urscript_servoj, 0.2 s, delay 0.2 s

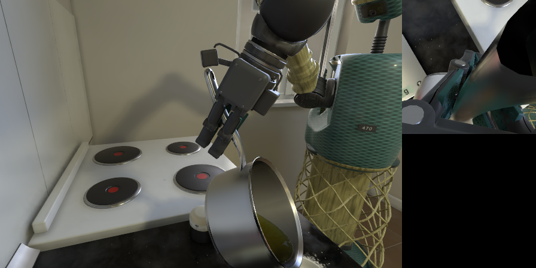R joints 135 18 22 75 122 78 -66, 891 -369 232, 1 -47 -88, -100 0 -1, 2. Torso joints 615. Camera 1214 -228 361, -85 -43 -31, -46 89 1
servoj([2.3644, 0.3168, 0.3878, 1.3003, 2.1280, 1.3670, -1.1460])
rq_move(250)
set_torso([0.615])

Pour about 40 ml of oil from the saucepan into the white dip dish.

servoj([2.3705, 0.2592, 0.3743, 1.3118, 2.0987, 1.3897, -1.1028])
rq_move(255)
